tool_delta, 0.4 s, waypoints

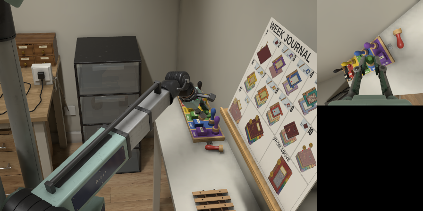R 205 798 1231, 53 78 32, -31 53 -79, 21. Base. Camera 1788, 1 53 85, 100 -3 0

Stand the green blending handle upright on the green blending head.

R462404539486519439492 B500500500
